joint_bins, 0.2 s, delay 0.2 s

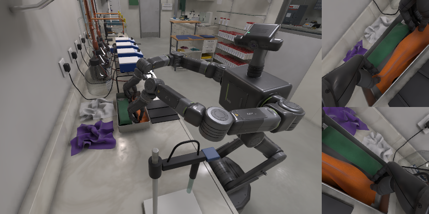R joints 106 49 -92 84 -105 68 -142, 624 -285 28, -7 0 -100, 100 1 -7, 1, tips 15 34 125, 21 51 126, 3 50 127, -13 47 122, -27 49 110. L joints 101 3 -84 66 67 -74 49, 616 -76 30, -7 1 -100, -96 27 7, 1, tips 15 -34 125, 21 -50 126, 4 -50 126, -12 -47 122, -28 -50 109. Torso joints 207. Base. Camera 675 561 547, -23 -79 -57, -96 26 2

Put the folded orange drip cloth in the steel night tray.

128 127 128 126 128 127 127 0 128 128 128 128 128 128 128 128 128 128 128 128 128 128 128 128 127 128 124 128 129 126 0 128 128 128 128 128 128 128 128 128 128 128 128 128 128 128 128 128 128 128
